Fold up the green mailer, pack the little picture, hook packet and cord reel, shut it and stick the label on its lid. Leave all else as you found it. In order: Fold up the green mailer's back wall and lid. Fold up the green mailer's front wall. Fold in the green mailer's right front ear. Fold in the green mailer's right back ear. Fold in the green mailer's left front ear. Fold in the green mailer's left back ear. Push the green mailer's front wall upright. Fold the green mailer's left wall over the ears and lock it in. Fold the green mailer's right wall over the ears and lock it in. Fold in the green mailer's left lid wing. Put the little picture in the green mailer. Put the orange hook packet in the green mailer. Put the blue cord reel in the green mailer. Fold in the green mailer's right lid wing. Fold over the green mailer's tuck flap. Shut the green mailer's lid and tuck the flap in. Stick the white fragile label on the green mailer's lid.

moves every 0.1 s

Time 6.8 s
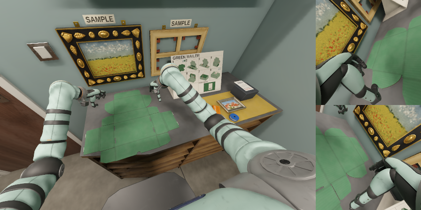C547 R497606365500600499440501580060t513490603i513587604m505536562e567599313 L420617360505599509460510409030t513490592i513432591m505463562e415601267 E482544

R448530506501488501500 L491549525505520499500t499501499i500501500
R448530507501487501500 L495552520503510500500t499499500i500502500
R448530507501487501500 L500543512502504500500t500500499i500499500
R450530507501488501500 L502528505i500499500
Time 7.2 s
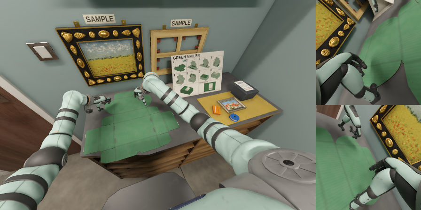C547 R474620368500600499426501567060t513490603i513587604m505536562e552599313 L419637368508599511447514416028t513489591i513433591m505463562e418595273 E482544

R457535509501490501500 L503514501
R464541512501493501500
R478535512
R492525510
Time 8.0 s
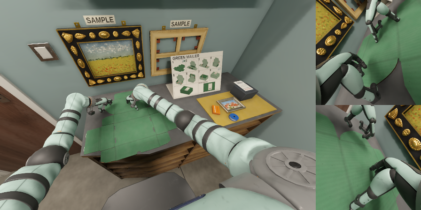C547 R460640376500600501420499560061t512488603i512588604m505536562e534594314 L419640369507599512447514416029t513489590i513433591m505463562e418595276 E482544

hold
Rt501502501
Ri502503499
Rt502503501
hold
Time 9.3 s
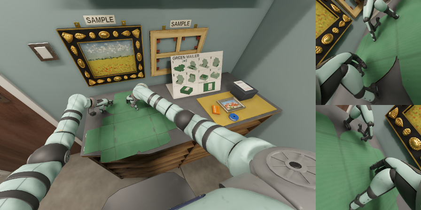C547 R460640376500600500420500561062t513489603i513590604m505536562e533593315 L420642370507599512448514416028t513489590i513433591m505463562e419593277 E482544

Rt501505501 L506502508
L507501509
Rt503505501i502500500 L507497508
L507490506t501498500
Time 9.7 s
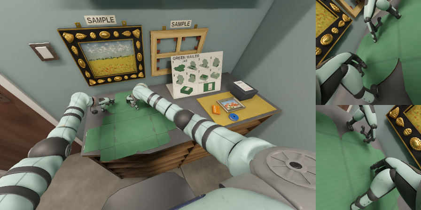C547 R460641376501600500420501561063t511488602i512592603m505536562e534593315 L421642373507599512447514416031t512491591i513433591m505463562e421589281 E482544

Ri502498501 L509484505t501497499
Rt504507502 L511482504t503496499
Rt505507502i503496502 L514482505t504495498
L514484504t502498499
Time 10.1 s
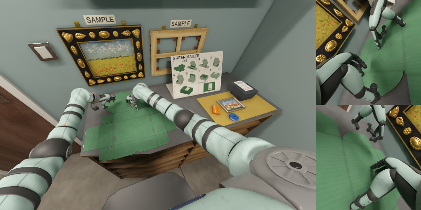C547 R460640376501600500420501561063t512489603i512593602m505536562e533593314 L425635374507599512447514416028t513489591i513433591m505463562e422590280 E482544

Ri503495503 L508490502
Ri502494503 L502496500t499501500
Rt504506501i502493503
hold
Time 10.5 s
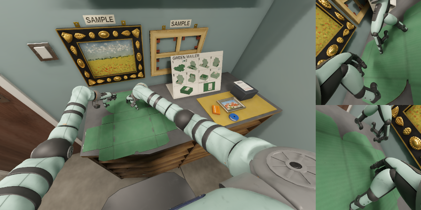C547 R460640376501600500420501560063t512489603i513592603m505536562e533593314 L427633375507599512447514416028t513488590i513433591m505463562e422590280 E482544

Rt505505501i502493503
Ri502492503
R501510498 L499500499
Ri502491503
hold
Ri502490503
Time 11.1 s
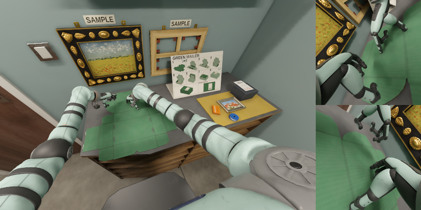C547 R460640376501600500420501560063t512488602i513591603m505536562e533593314 L427633374507599512447514416028t513488590i513433591m505463562e422591280 E482544

Rt505505501
hold
Ri501489504 L499499499
L490500493
Ri501488504 L480501485
L480511485
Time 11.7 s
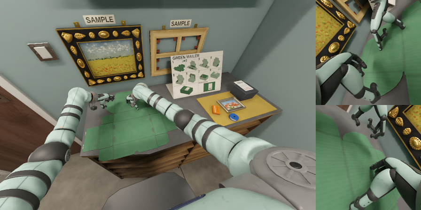C547 R460640376501600500420500560063t512488602i513590603m505536562e533593314 L422633371507599512448514416028t513488590i513433591m505463562e419594277 E482544

L488522491
Rt506506501 L495519497
Ri502489504 L499507499
hold
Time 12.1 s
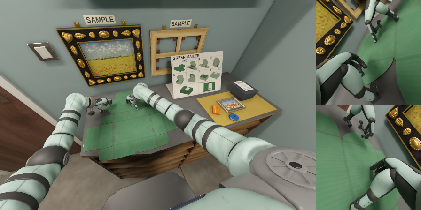C547 R460640376500600500420500560063t512488602i513590604m505536562e534593314 L419640369508599512447514416028t513488590i513433591m505463562e419595275 E482544

L500499500
hold
Ri502488504
Rt506506502
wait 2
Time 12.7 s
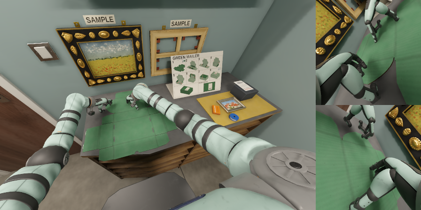C547 R460640376500600501420500560063t512487602i513588604m505536562e533593314 L419640369507599512447514416028t513488590i513433591m505463562e418595275 E482544

hold
Rt507507501
hold
hold
hold
hold
Ri501490503
Rt506506501
hold
hold
hold
hold
Rt506507502
hold
Ri501491503
hold
Rt506508502
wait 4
Ri501491502
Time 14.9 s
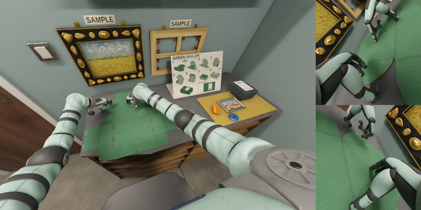C547 R460640376500600501420500560062t512488602i513588604m505536562e533593314 L419640369507599512447514416028t513488590i513433591m505463562e418595275 E482544

hold
Ri501491502
hold
R502512498t505507501 L501502503
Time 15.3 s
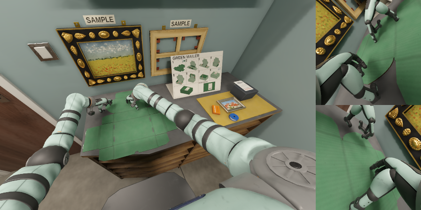C547 R460640376500600501420500560062t512488602i513589603m505536562e533593314 L419640369507599512447514416028t513488590i513433591m505463562e418595276 E482544

R502514498i501490503 L502506508
R502515498 L502507509
L502506505
L503504503
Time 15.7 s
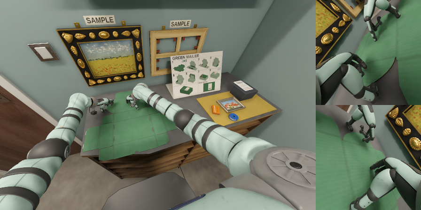C547 R460640376500600500420500560062t512489602i512590603m505536562e533593315 L420642372507599512448514416028t513488590i513433591m505463562e420590280 E482544

L505503504
Ri502489504 L507503506
L508503506t501501500
L509500506t501500500
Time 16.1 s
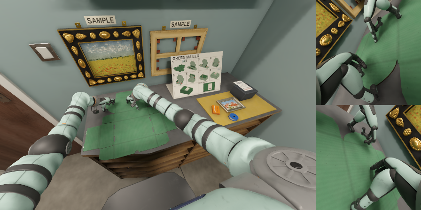C547 R460640377501600500420500560062t511489602i512589603m505536562e533593316 L422642374507599512447514416031t511491591i513433591m505463562e422587283 E482544

Rt506507502i503489504 L508495506
L509489506t503497500
L511485506500499500500t504495499
L513484506t504493498
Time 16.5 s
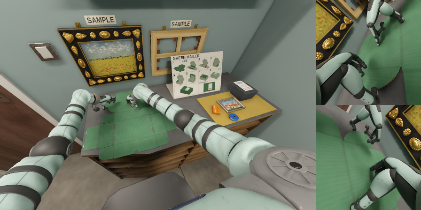C547 R460640377500600501420500560062t511487601i511588604m505536562e534593315 L424638375506599511448513416034t510494593i513433591m505463562e422589282 E482544

R503515498t506510502i504491503 L516484506t505492497
L515489506t505492496
Lt500499499
Ri504492503 Lt499502500
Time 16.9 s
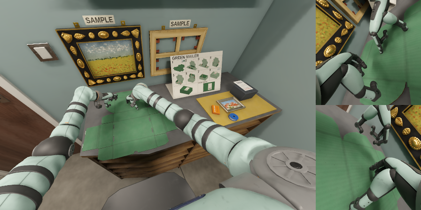C547 R460640376500600500420500560062t513488602i513588604m505536562e532593315 L428634376507599512448513416026t514487590i513433591m505463562e422589281 E482544

Lt498503501
Rt504509502
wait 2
Rt505510502 L499500501
Ri503492503
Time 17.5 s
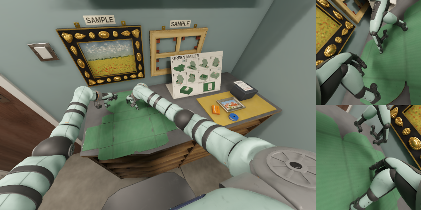C547 R460640376500600500420500560062t512488602i513588604m505536562e533593315 L428634376507599512448514416029t513489591i513433591m505463562e423589282 E482544

L499500501
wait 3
Rt505510503
hold
hold
Rt505511503
Ri503493502
hold
hold
Rt505510502i503494502
hold
hold
Rt505509502
hold
Ri503495502
Rt505508501
Ri503495501
hold
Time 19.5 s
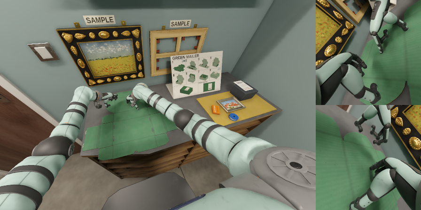C547 R460640376501600500420500560062t512488602i513589604m505536562e533593315 L428634376507599512448514416029t513489591i513433591m505463562e423589282 E482544

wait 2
Rt505508502
Ri503495501
Ri503495501
Ri503496501
Rt505509502i503497501
hold
Ri503498500
Ri503498500
hold
Ri504499500
Rt505509502
Ri504499500
Ri503500500
hold
Ri503500499
Ri503500499 L498500500
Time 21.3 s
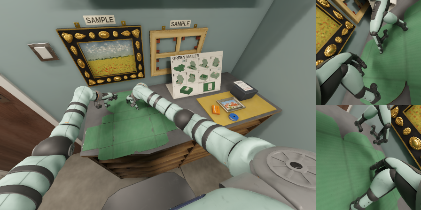C547 R460640376501600500420501560062t512488602i513590604m505536562e532593315 L428634376507599512448514416029t513489591i513433591m505463562e423589282 E482544

Ri503501499 L489501496
Ri503501499 L478502491500501500500
Ri503501499 L478511492
Ri503501499 L486521495
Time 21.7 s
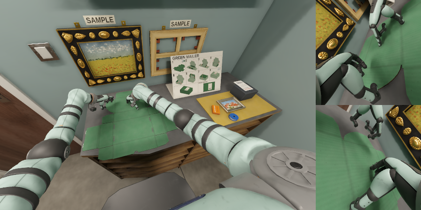C547 R460640376501600500420501560062t512489602i513590603m505536562e533593315 L420638373507599512447514416029t513489591i513433591m505463562e420590280 E482544

Ri503501499 L494520498
L499513501
Ri504501499 L501508502
Ri504502499 L501505502
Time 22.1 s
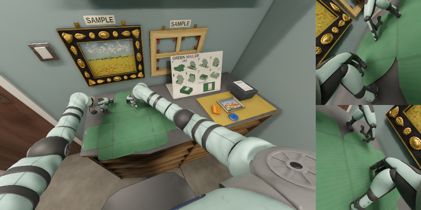C547 R460640376501600500420501560062t512489602i513590603m505536562e532593315 L420642373507599512447514416029t513489591i513433591m505463562e420589281 E482544

L502504503
L505505504
L506505506500501499500
L506505506t501500500
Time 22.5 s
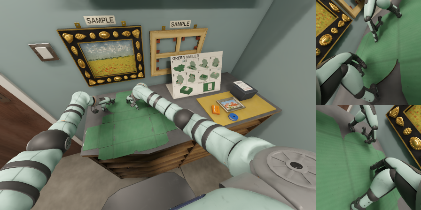C547 R460640377502600500420501560062t511489602i513591603m505536562e532593316 L421642375507599512447514417030t512490591i513433591m505463562e422584285 E482544

Ri504501499
hold
Rt507507502i504501499 Lt502497499
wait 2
L504505503t502496499
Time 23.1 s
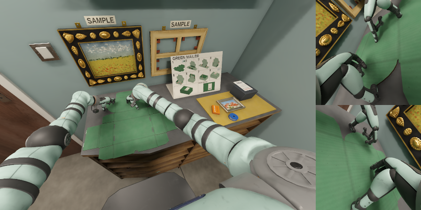C547 R460640377502600500420501560062t510489602i513591603m505536562e532593316 L421642375507599512446513417030t512491591i513433591m505463562e423580287 E482544

Ri504501499
Rt507506501 Lt502496499
Lt502496499
Ri504501499 Lt502495499
Ri504501499
Ri504500499
hold
Lt502495499
Rt508505502
hold
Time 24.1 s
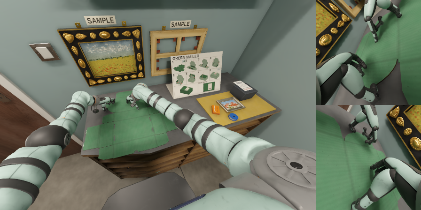C547 R460640377502600500420501560062t510489602i513591603m505536562e533593316 L421642375507599512446513417029t513490591i513433591m505463562e423580287 E482544

hold
Rt508504500
hold
Ri504500500
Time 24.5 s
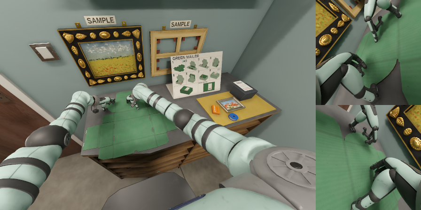C547 R460641377502600500420501560062t510490602i513591603m505536562e533593316 L421642375507599512446513417029t513489591i513433591m505463562e423580287 E482544

Rt506505501i504500500 Lt503495498
Rt505505501
Rt508505501
Rt507505501
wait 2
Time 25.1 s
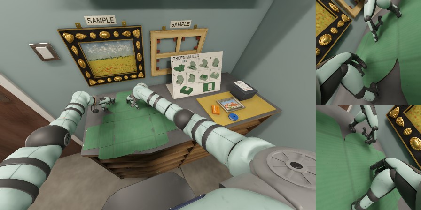C547 R460641377501600500420501560062t510489601i513591603m505536562e533593316 L421643375507599512446514417028t513488590i513433591m505463562e423580287 E482544

hold
Rt507506502 Lt503496499
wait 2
L505503503
Rt507507502 L505501503
L505500503t503497499
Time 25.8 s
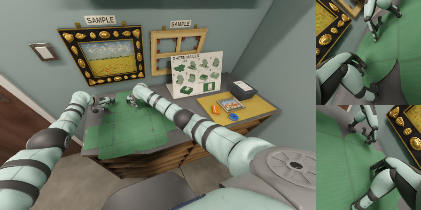C547 R460640377501600500420501560062t510488602i513591603m505536562e533593315 L421642375507599512446514417028t513488591i513433591m505463562e423582286 E482544

L505499503
L506497503t503497499
L506495504
Ri503501499 L506494504
